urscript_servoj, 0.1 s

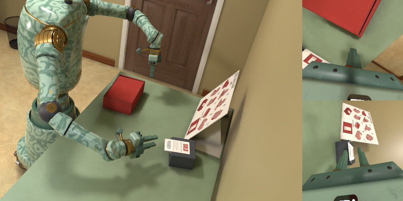R joints 31 57 -33 65 -25 50 142, 602 -425 859, 80 59 -10, 6 9 99, 30. L joints 91 29 -87 91 109 -86 87, 545 71 890, 9 -26 -96, 1 97 -26, 0. Torso joints 272. Base. Camera 538 -1449 1830, 2 81 -59, 98 9 15
servoj([0.5441, 1.0032, -0.5835, 1.1352, -0.4332, 0.8696, 2.4755]) # right
rq_move(185) # right
servoj([1.5842, 0.5040, -1.5254, 1.5922, 1.9081, -1.5036, 1.5223]) # left
rq_move(255) # left
set_torso([0.272])
set_base([0.000, 0.000, 0.0000])

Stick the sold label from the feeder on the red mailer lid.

servoj([0.5760, 0.9763, -0.5866, 1.0523, -0.4350, 0.9355, 2.4629]) # right
set_base([0.000, 0.000, 0.0006])
